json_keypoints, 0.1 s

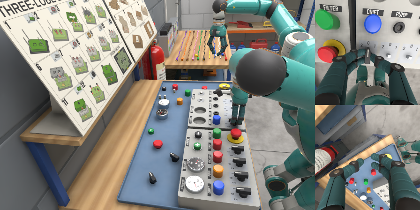R 406 -440 990, 1 0 -100, -86 50 -1, 16, tips 0 -17 146, 12 16 147, -12 16 147. L 344 62 905, 4 1 -100, 2 -100 -1, 6, tips 0 12 143, 12 -11 146, -12 -11 145. Base. Camera 460 786 1435, 20 -82 -54, -98 -19 -8
{"right": {"points": [405.6, -439.8, 1109.8, 422.0, -449.3, 989.9, 390.9, -431.2, 989.7], "thumb": [0.0, -17.3, 145.6], "index": [11.5, 15.8, 146.6], "middle": [-11.5, 15.8, 146.6]}, "left": {"points": [339.7, 60.9, 1024.8, 344.2, 49.0, 904.8, 343.7, 75.0, 905.0], "thumb": [0.0, 12.0, 143.2], "index": [11.5, -10.9, 145.6], "middle": [-11.5, -11.3, 145.0]}, "base": [0.0, 0.0, 0.000]}

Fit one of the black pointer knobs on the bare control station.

{"right": {"points": [407.2, -439.8, 1109.9, 423.6, -449.3, 990.0, 392.3, -431.1, 989.7], "thumb": [0.0, -17.2, 145.6], "index": [11.5, 16.2, 147.0], "middle": [-11.5, 16.2, 147.0]}, "left": {"points": [340.3, 61.8, 1018.8, 343.5, 53.3, 898.8, 343.1, 73.3, 899.0], "thumb": [0.0, -4.0, 136.2], "index": [11.5, 3.1, 140.6], "middle": [-11.5, 1.7, 140.0]}}
